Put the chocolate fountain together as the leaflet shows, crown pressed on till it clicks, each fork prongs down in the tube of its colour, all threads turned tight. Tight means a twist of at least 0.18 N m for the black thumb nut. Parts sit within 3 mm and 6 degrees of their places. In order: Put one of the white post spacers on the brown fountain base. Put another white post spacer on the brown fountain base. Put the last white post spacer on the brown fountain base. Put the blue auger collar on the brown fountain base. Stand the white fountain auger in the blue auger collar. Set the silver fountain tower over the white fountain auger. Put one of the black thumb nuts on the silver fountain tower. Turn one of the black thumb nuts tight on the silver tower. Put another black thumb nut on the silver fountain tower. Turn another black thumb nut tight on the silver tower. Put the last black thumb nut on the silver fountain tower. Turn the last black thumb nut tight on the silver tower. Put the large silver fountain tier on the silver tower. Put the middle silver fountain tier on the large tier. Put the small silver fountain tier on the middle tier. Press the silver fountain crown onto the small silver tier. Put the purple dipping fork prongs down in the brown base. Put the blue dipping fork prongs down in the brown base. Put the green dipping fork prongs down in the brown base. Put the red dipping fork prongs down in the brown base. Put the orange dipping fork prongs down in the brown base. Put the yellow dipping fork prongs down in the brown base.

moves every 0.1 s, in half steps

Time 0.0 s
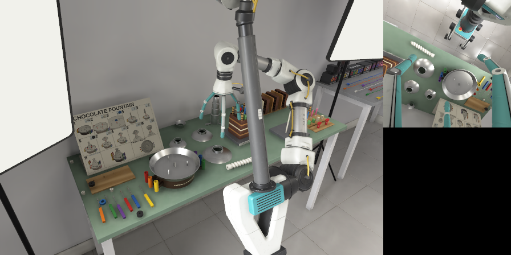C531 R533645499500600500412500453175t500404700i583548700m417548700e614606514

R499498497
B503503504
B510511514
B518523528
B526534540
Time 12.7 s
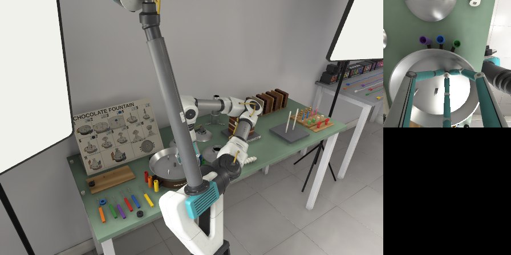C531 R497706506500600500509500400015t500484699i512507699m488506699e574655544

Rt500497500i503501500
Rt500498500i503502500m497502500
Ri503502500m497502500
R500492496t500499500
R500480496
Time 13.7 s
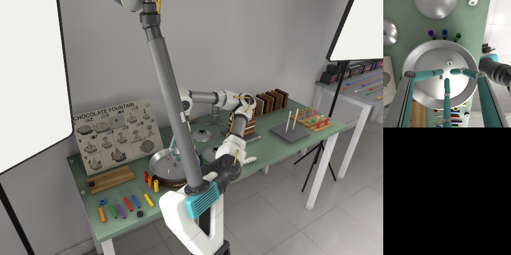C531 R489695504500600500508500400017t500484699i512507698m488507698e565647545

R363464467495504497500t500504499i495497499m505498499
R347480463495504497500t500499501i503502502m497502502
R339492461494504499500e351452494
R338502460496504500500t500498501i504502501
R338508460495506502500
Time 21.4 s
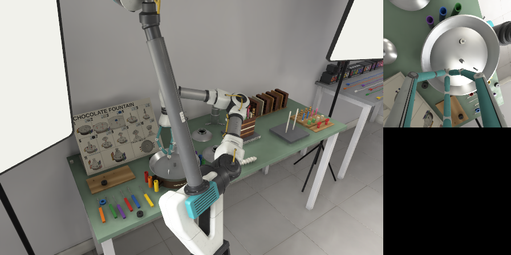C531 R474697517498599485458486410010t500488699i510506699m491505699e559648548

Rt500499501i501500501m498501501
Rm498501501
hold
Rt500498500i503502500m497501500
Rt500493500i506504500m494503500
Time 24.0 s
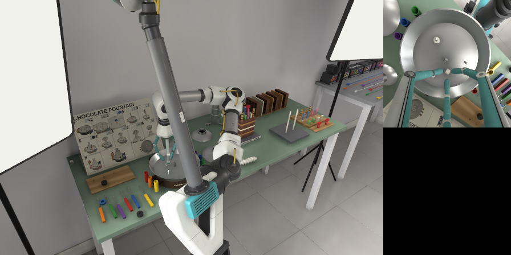C531 R473700506500600500426500433026t500480700i516510700m483509700e552638546

hold
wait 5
R503496499t500506500i496497500m505497500
R505496503502500501500
R509494505t500506500i496497500m505497500
R511494508t500506500i495498500m505497500
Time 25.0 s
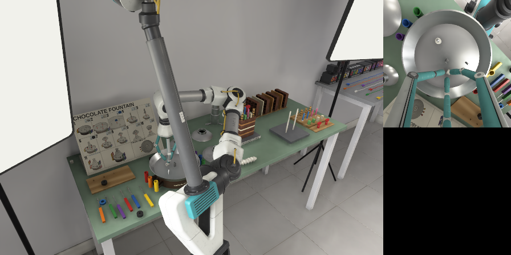C531 R474700507500600500426500433014t500487700i512507700m488506700e553639546

R513494509t500506500i495498500m505497500
R513496509t500506500i495498500m505497500
R511504506t500506500i496497500m505497500
R508512502t500505500i496497500m505497500
R503520499i496497500
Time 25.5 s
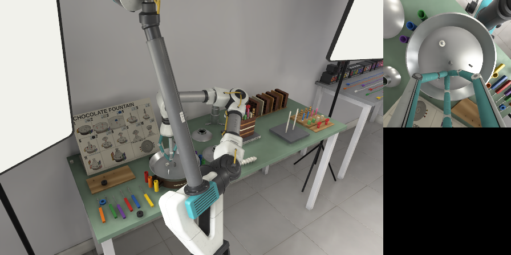C531 R477701509500600500426500433000t500495701i506504700m494503701e556641546

R501522498t500505498i495497498m506497498
R499520497t500507497i493496497m508495496
R499516497i494496497
R499510497
Ri494496497
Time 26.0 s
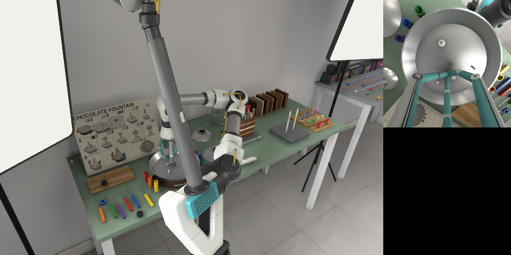C531 R477705509500600500426500433000t500496700i505504700m495503700e556643547

R498500495
R496496491
R492494489m507496497
R491490488i494496498
R491490488
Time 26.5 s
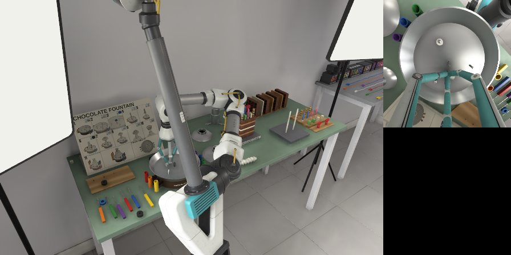C531 R475704508500600500426500433000t500496700i505504700m495504700e555642547

R491488488t500505498
R491490488
R489492487m506496497
R489492487t500500498i498499498m502499498
R489492487t500491499i506503499m494504499e493488496
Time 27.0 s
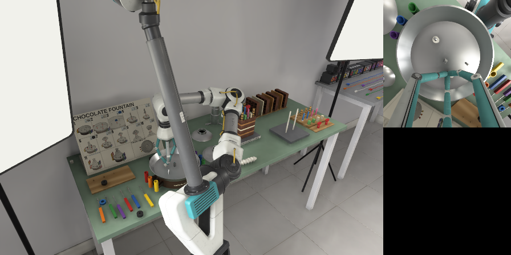C531 R473703506500600500426500433000t500494699i506504699m495504700e552640546

R495482493t500486500i511506500m489507500e498490495
R499474497t500487501m489506501
R504468500
R504472500t500498500
R503480499t500501500
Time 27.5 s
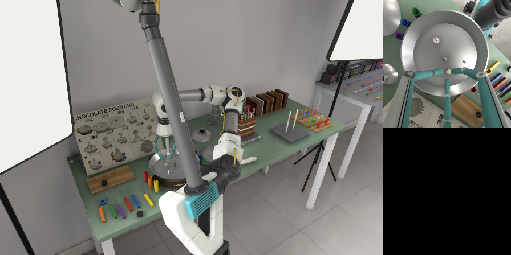C531 R473698506500600500426500433026t500480700i516510700m484510700e552638545

Rt500501500
hold
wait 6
R497504494t500496500i504502500m497501500
R492512489
R488522484501498498500
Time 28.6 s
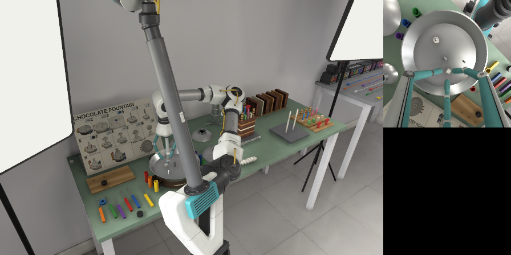C531 R473698506500600500426500433029t500479700i518511700m482511700e551637545

R488526484
R491526488
R495526493
R498524495
R500522496
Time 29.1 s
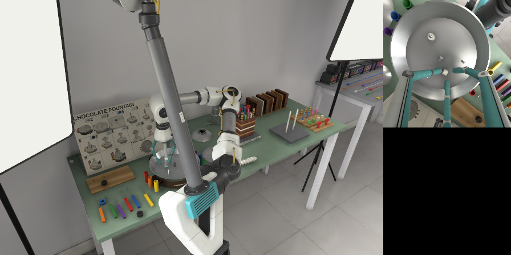C531 R471704504501600500427501432033t500477700i520512700m481511700e548638546

R497516494
R493506492
R490498490
R491492488m499501500
R491490488
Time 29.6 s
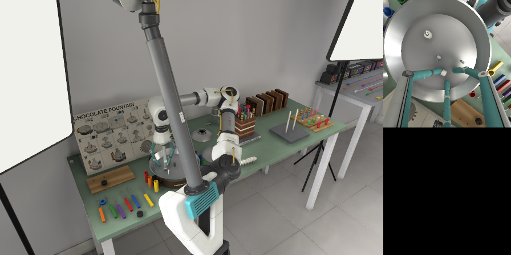C531 R470706503501600500427501432033t500477700i520512700m481511700e546638547

R491488488
R491488488
R491490488
R491492488
R489492487
